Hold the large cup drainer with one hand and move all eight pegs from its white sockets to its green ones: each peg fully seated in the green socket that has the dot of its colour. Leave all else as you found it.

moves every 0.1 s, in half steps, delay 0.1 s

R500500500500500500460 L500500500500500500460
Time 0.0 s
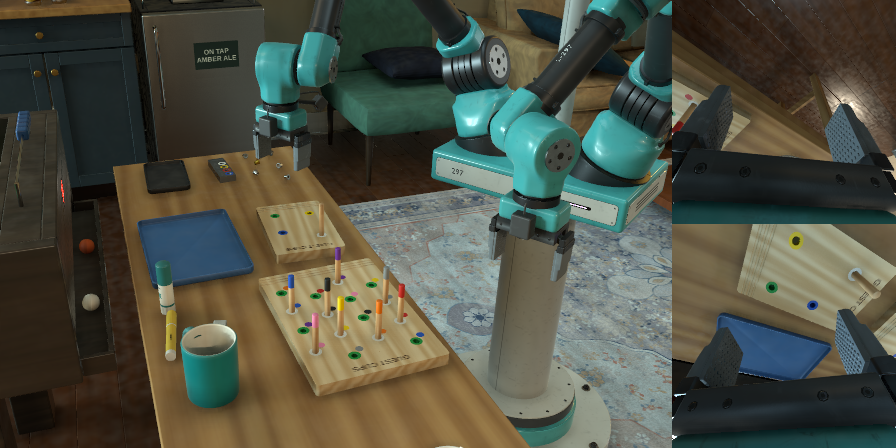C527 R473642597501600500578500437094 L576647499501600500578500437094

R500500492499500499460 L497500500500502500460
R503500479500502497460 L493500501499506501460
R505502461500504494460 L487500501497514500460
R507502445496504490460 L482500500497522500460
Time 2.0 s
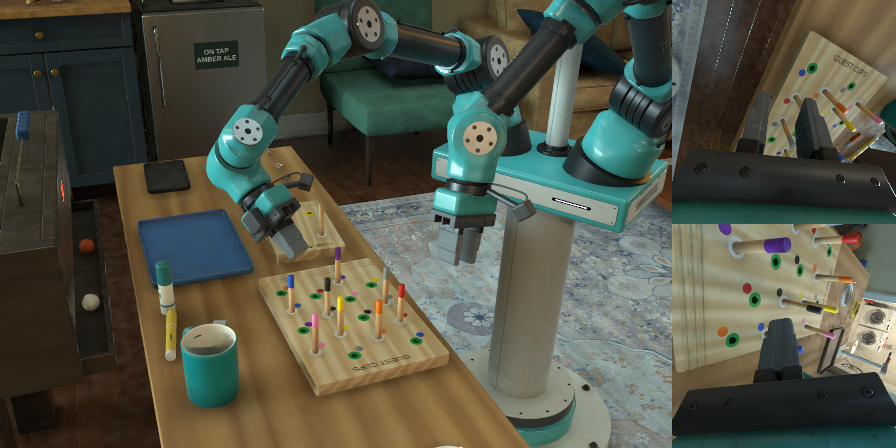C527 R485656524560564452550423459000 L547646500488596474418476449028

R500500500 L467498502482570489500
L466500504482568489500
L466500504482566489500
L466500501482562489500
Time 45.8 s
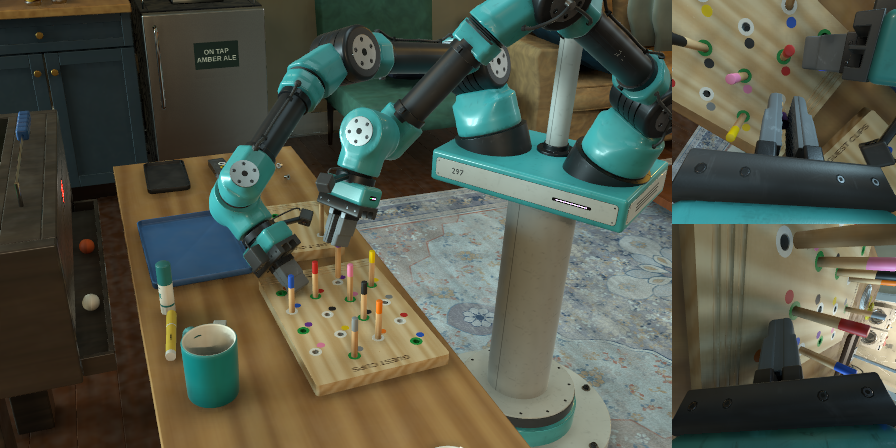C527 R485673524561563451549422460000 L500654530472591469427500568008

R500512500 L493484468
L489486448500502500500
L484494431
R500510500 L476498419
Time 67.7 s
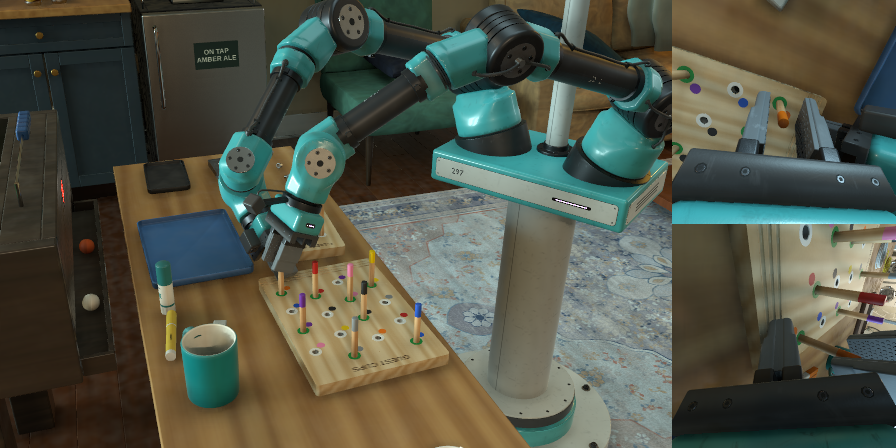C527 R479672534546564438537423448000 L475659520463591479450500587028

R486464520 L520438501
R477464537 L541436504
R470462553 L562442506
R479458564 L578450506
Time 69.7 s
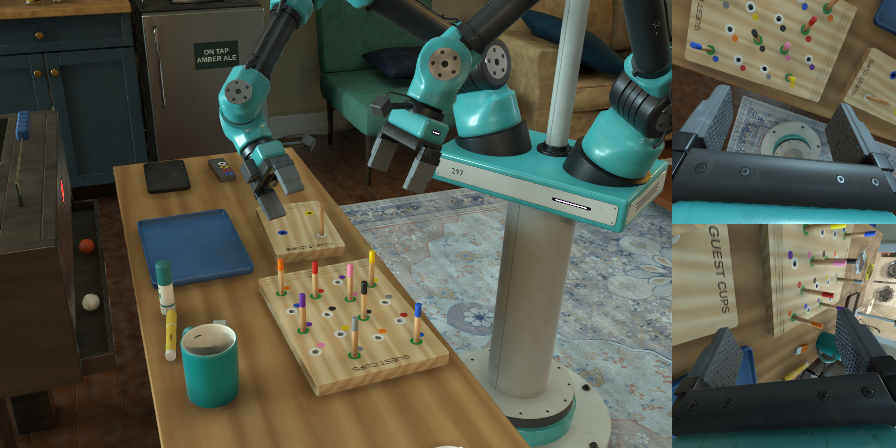C527 R477650561545565438537424447094 L524622526463591479450500587094

hold
hold
hold
hold
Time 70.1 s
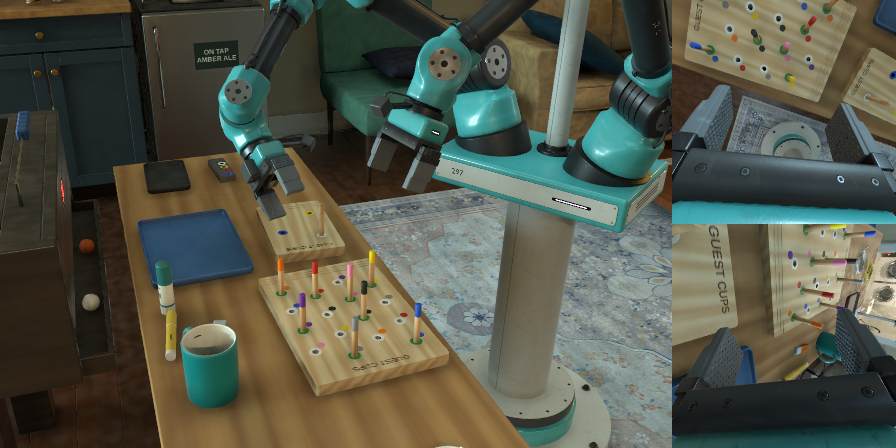C527 R477650561545565438537424447094 L524622526463591479450500587094

hold
hold
hold
hold
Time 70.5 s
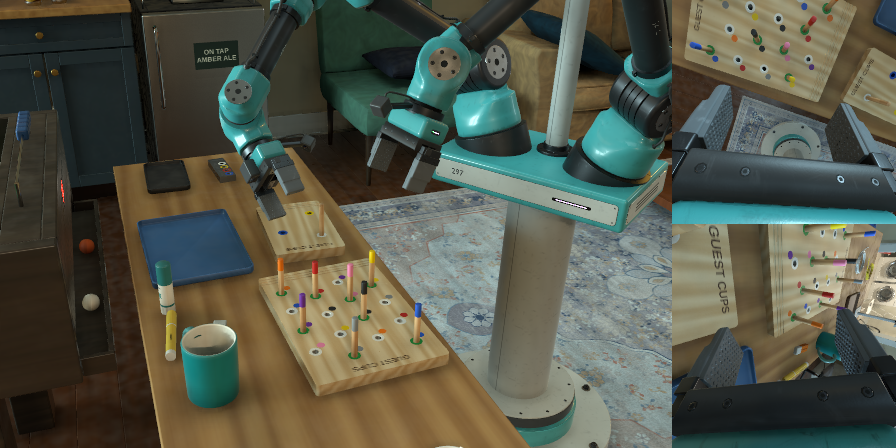C527 R477650561545565438537424447094 L524622526463591479450500587094

done
